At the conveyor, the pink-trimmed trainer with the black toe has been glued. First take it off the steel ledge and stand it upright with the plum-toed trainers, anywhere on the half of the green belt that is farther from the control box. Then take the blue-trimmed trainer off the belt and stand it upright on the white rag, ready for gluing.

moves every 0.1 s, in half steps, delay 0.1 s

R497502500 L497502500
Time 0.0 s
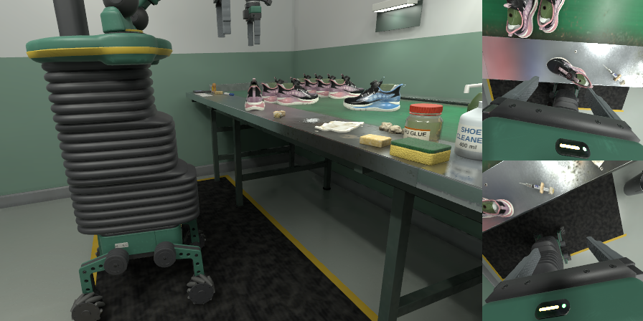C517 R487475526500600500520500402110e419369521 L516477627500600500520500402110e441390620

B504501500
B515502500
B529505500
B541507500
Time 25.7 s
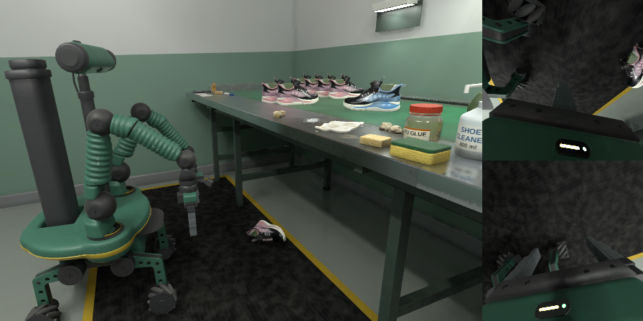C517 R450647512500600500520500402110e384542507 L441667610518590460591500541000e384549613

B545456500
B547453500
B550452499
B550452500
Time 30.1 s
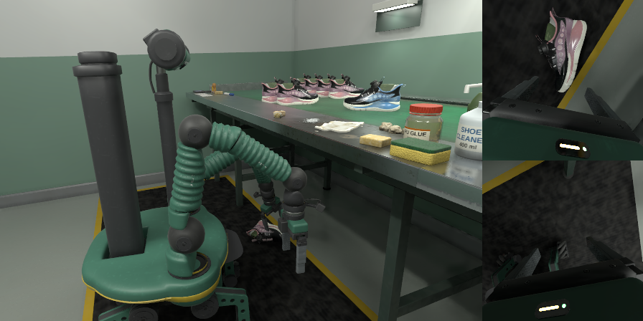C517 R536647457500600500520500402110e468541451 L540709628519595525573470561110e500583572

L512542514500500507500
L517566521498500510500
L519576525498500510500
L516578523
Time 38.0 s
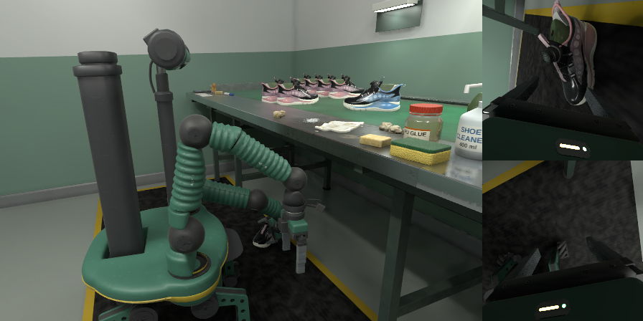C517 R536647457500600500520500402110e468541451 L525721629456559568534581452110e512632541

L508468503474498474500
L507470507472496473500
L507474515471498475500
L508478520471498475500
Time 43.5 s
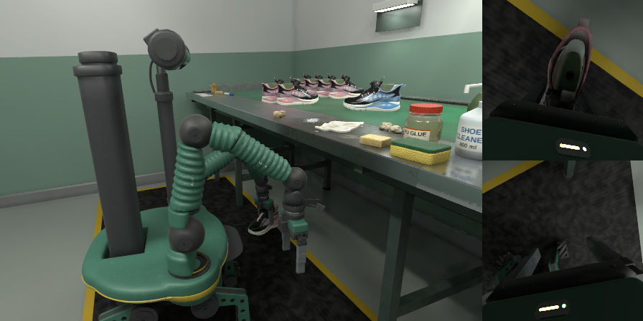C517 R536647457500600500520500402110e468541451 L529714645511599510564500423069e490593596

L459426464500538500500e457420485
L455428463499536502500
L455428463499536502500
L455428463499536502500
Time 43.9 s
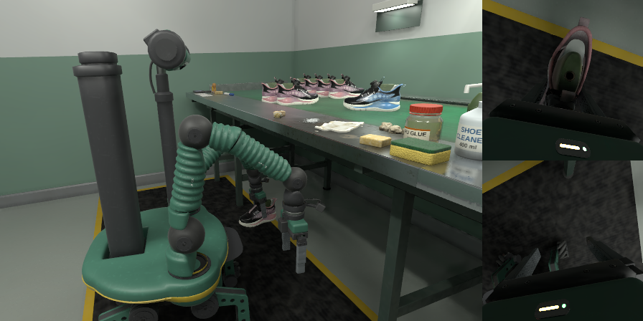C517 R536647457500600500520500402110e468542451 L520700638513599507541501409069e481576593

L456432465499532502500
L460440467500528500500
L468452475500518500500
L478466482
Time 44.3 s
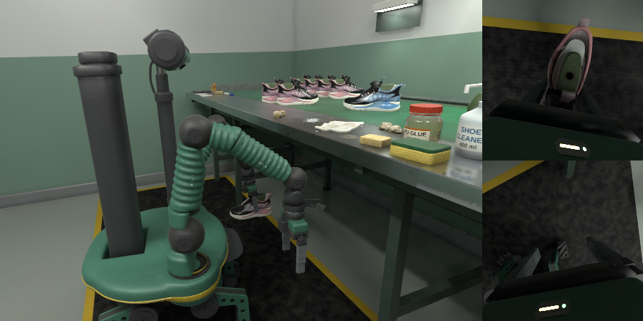C517 R536647457500600500520500402110e468542451 L512687632515599504520501402069e470563589

L490482490499502502500
hold
hold
hold
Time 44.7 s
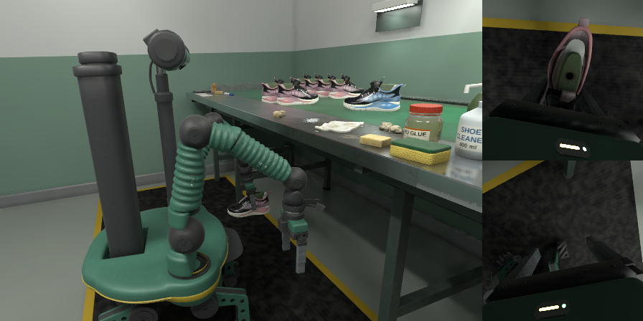C517 R536647457500600500520500402110e468542451 L510684630514599503519500402069e467559587

hold
B499502500
B495506500
B490513500
B484520500
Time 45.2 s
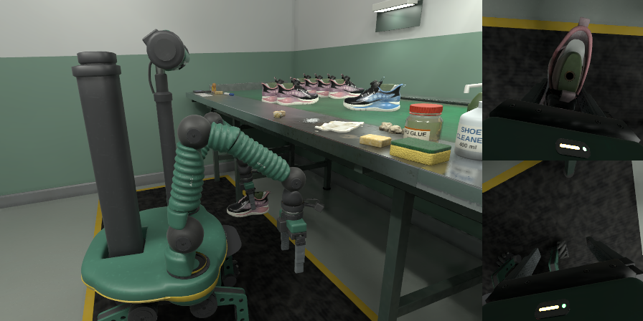C517 R534647458500600500520500402110e467542452 L508684631514599503519501402069e466559587

B478526500
L497498500 B473531500
B470537500
B466541500
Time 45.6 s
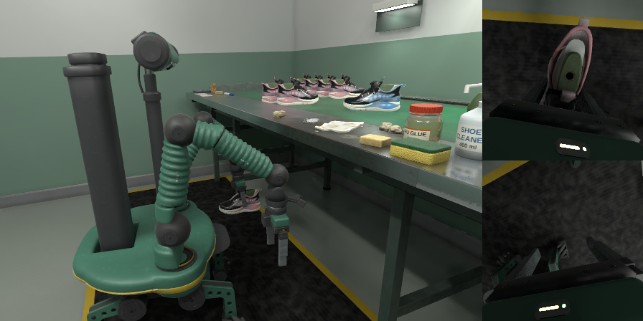C517 R521647468500600500520500402110e456542461 L496684641514599503519501402069e455559596

B462545500
B459549501
B458551501
B457553500
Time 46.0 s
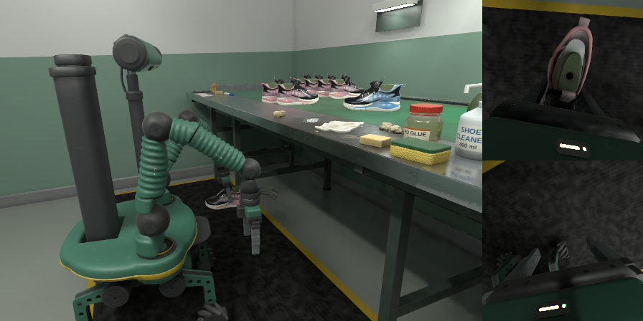C517 R501647485500600500520500402110e436542477 L475684658514599503519501402069e435559612

B456553500
B456553500
B456552501
B458551502
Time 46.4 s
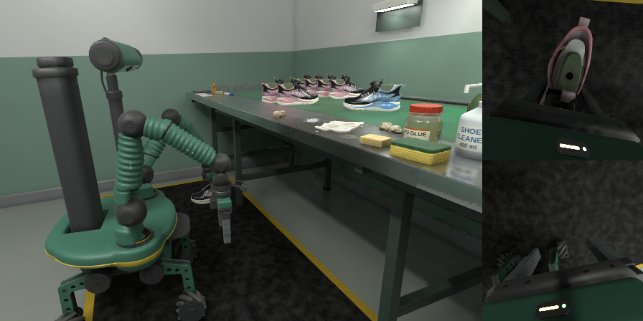C517 R480647501500600501520501402110e412542496 L454683674514599504519501402069e411559631

B461549501
B463545500
B466540499
B471535499
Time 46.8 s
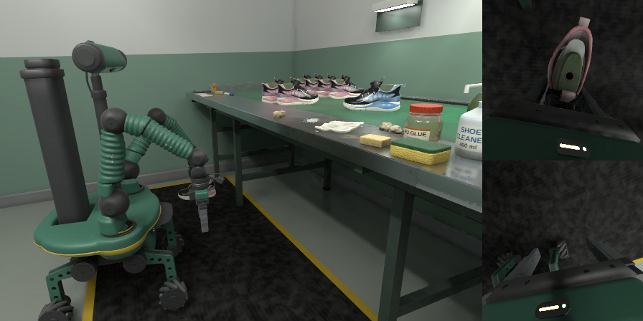C517 R455647521501600500521500402110e391542513 L429684694515599503519500402069e389560649

B476530500
B480524500
B485518500
B490511500
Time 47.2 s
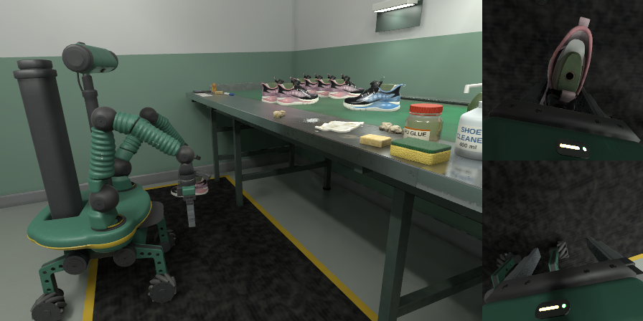C517 R443647531500600500521500402110e378542524 L417684704515599503519500402069e376560659

B496505500
hold
hold
hold
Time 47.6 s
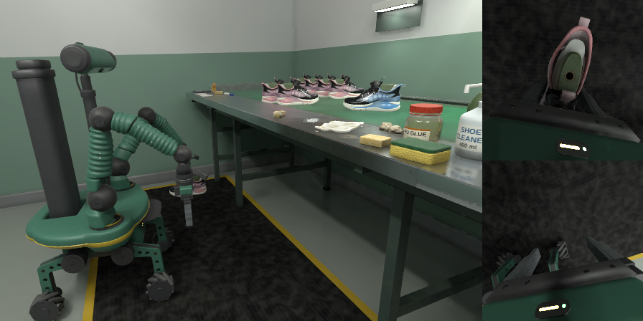C517 R441647532500600500521500402110e375542527 L415684705514599503519500402069e373559662

hold
hold
R501500498 L500496500
R501494498e491490499 L500490500e493486495
R501488498e493482500 L500482500e495478497
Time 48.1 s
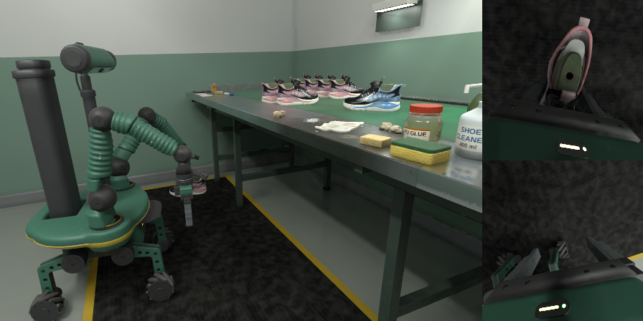C517 R441647532500600500521500402110e375542527 L415684705514599503519500402069e373560662

R500482500e493474500 L501474498e494470498
R502476501e493468500 L501470498e494466498
R501468498e491462499 L500464500e494460498
R501462498e490458500 L500458500e495454497
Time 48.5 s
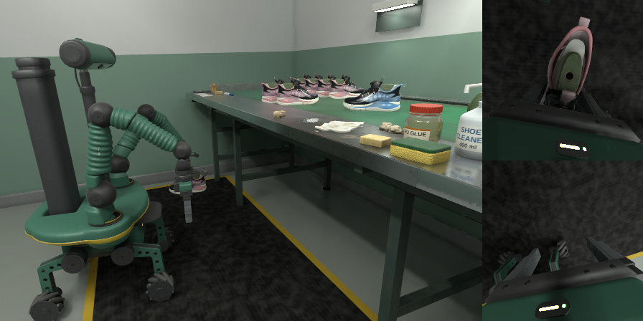C517 R441642532500600500521500402110e375537527 L415679705514599503519500402069e373555662

R501456498e488456499 L502450501e492450494
R502450501e486456500 L502444501e491448491
R501454498e487456501 L500448500e491450491
R500458500e488456499 L501454498e492450494
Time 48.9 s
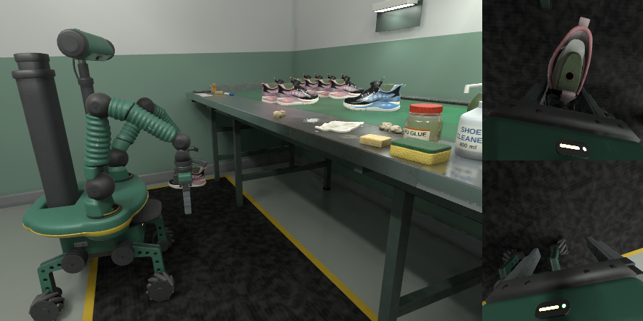C517 R441633532500600500520500402110e374528527 L415669705514599503519500402069e373546661

R501462498e491456499 L501458498e494452498
R501462498e491456499 L501458498e494452498
R503462500e491456499 L500458500e495452497
R501460498e491456499 L500456500e493452495
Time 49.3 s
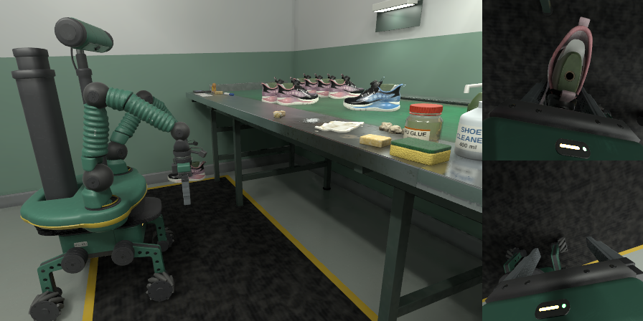C517 R441624532500600500521500402110e374519527 L415661705514599503519500402069e373537661

R501460498e490456500 L500454500e493450495
R500462500e490456500 L501456498e492452497
R502460501e490456500 L501456498e492452497
R501462498e490456500 L503456500e492452497
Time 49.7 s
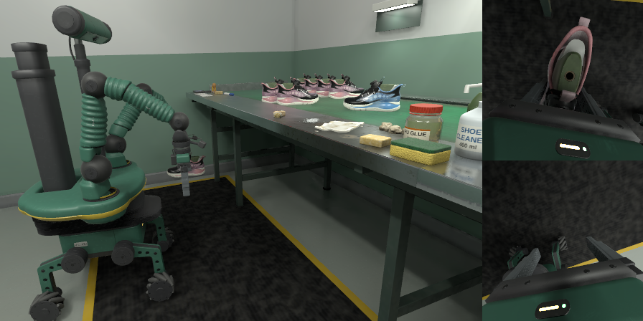C517 R441614532500600500521500402110e374510527 L415651705514599503519500402069e373528661

R501462498e491456499 L502456501e495452497
R501460498e490456498 L500456500e493452495
R501460498e488456499 L501456498e493452495
R503462500e490456500 L501456498e492452497
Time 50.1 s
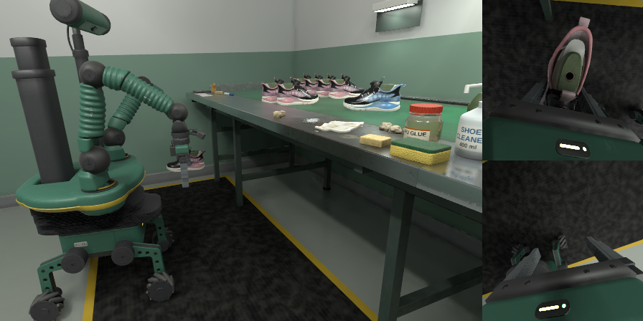C517 R441605532500600500520500402110e374502526 L415642705514599503519500402069e373519661

R503462500e490456500 L501456498e492452497
R501462498e490456500 L500458500e492452497
R501462498e488456499 L500458500e495452497
R501462498e490456498 L500458500e495452497
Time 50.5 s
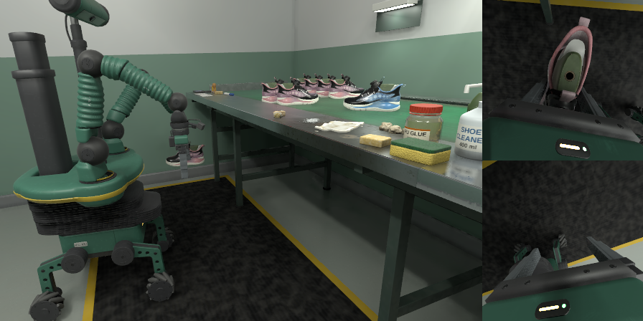C517 R441596532500600500521500402110e374493527 L415633705514599503519500402069e373510661

R501460498e488456499 L503454500e492450494
R501460498e488456499 L503454500e491450496
R503462500e490456500 L501456498e492452497
R503460500e488456499 L501456498e492450497
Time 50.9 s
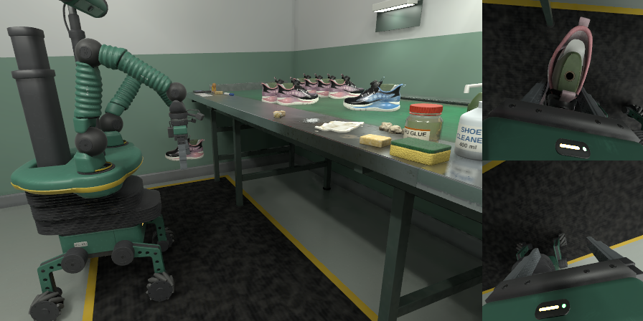C517 R441587532500600500521500402110e374484527 L415624705514599503519500402069e373501661

R503460500e488456499 L501456498e492452497
R502462497e488456499 L500458500e492452497
R501464498e488456499 L500456500e493452495
R501462498e487456498 L501454498e493450495
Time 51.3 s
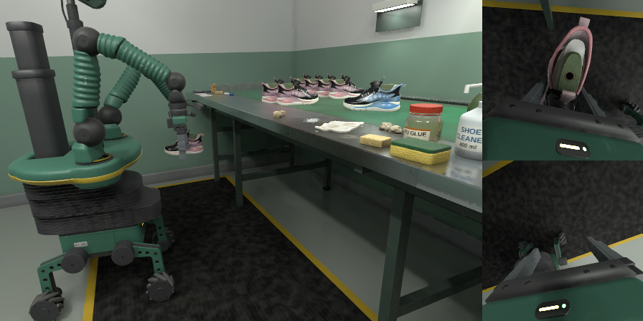C517 R441579532500600500521500402110e374475527 L415615705514599503519500402069e373492661

R501460498e487456498 L503454500e492450494
R501460498e488456499 L501456498e492452497
R501462498e488456499 L501458498e492452497
R503460500e488456499 L501456498e492452497
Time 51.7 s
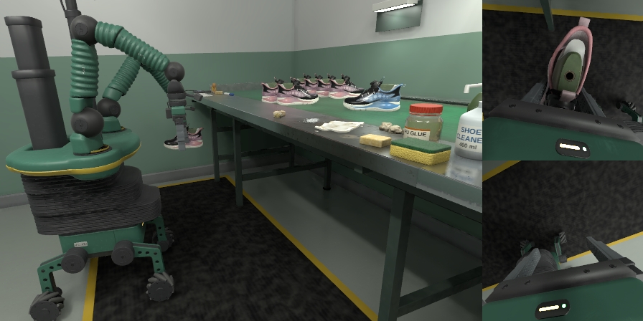C517 R441570532500600500520500402110e374466527 L415606705514599503519500402069e373483661

R501460498e488456499 L503456500e492452497
R501462498e487456501 L502456501e492452497
R501462498e487456501 L500458500e492452497
R503464500e488456499 L501458498e492452497
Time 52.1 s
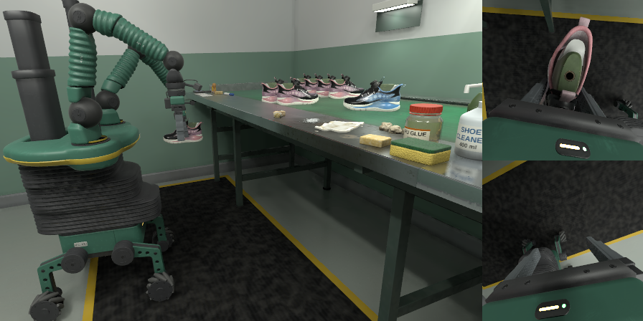C517 R441561532500600500520500402110e374457527 L415597705514599503519500402069e373474661

R504462498e488456499 L501456498e492450497
R501464498e488456499 L501458498e492452497
R501468498e491456499 L501462498e494454498
R501474498e493458500 L501470498e496458502
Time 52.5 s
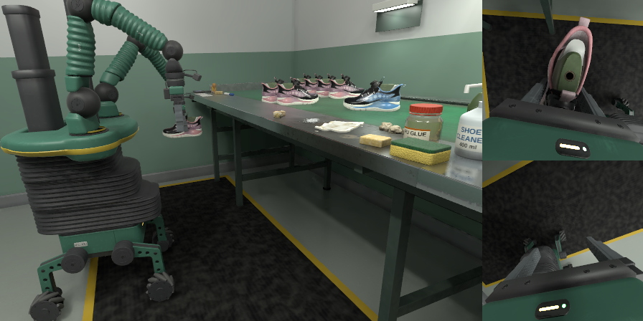C517 R441552532500600500521500402110e375448527 L415589705514599503519500402069e373466661

R503480500e491468499 L503476500e494470501
R503488500e488482499 L503484500e494480498
R502496497 L501490498
hold
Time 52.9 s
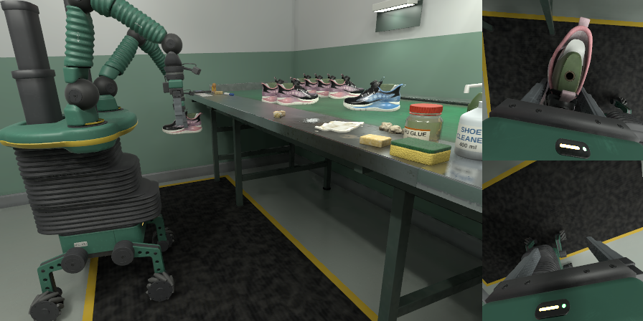C517 R441548532500600500520500402110e376442527 L415584705514599503519500402069e374460662

hold
hold
R503500500
R503496500e487490498 L501492498e491486496
R501488498e487482498 L501482498e491478496
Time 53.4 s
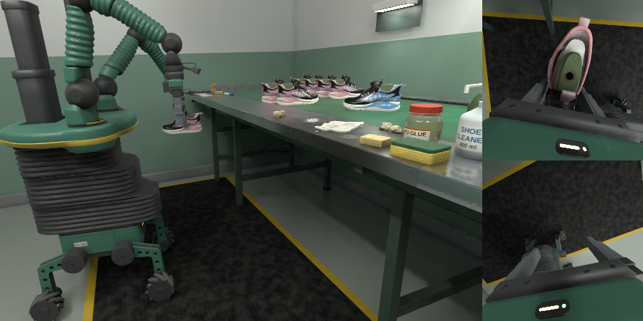C517 R441547532500600500521500402110e375442527 L415584705514599503519500402069e374460662

R502480497e488472499 L501472498e491468496
R502470497e487464501 L503466500e492460497
R503462500e487458501 L503458500e492452497
R501454498e484454499 L501450498e489448495
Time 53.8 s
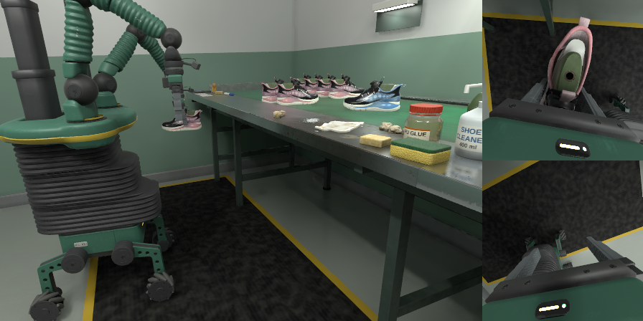C517 R441542532500600500521500402110e375437527 L415579705514599503519500402069e373455662

R502448497e480454498 L500442500e487444491
R502452497e481454499 L501446498e489446492
R501460498e486456500 L503454500e491450496
R503462500e487456498 L501458498e492452497
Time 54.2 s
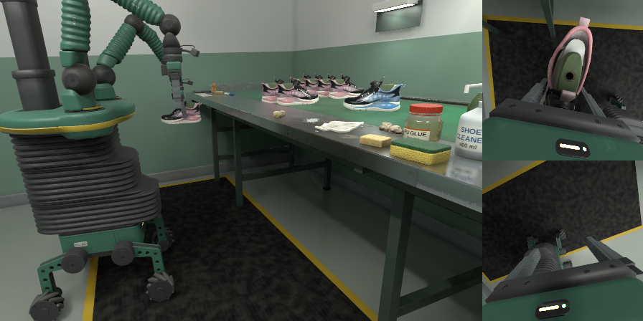C517 R441532532500600500521500402110e375428527 L415568705514599503519500402069e373445661

R503460500e487456498 L501456498e491450496
R502462497e486454500 L501456498e491450496
R502462497e486454500 L501456498e492450497
R501462498e486454500 L503458500e492450497
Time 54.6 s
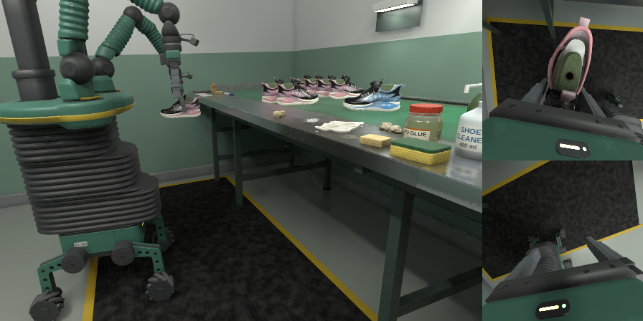C517 R441523532500600500520500402110e375419527 L415559705514599503519500402069e373436661

R501460498e486454500 L503456500e491450496
R503460500e486454500 L503456500e491450496
R503458500e486454500 L501454498e489448495
R502458497e484454499 L501452498e489448495
